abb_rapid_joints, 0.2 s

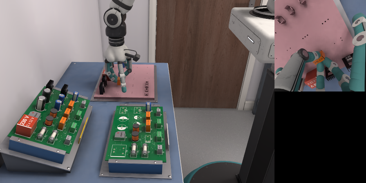R joints 8 49 101 0 30 -8, 584 -71 35, 0 0 -100, 100 0 0, 10, tips 0 -13 146, 99 -32 140, 7 11 146, -8 11 146, -99 -32 141. Torso joints 816. Base. Camera 455 846 516, 5 -86 -51, -100 -5 -1
MoveAbsJ [7.7,49.2,101.2,-0.3,29.5,-7.6], vmax, fine, tool0;
g_MoveTo 10.2;
Set_thumb [0.0,-12.6,146.0];
Set_index [99.1,-32.2,139.6];
Set_middle [7.0,11.1,146.1];
Set_ring [-7.7,11.3,145.7];
Set_little [-98.7,-31.8,140.9];
Set_torso [815.8];
Set_base [0.0,0.0,0.0];

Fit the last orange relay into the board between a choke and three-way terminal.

MoveAbsJ [5.4,45.3,104.3,-0.3,30.3,-5.4], vmax, fine, tool0;
g_MoveTo 0.0;
Set_thumb [0.0,1.1,137.3];
Set_index [92.1,-30.2,143.6];
Set_middle [2.0,0.1,139.1];
Set_ring [-1.7,1.3,139.1];
Set_little [-99.5,-31.9,139.9];
Set_base [-0.1,-0.2,0.0];
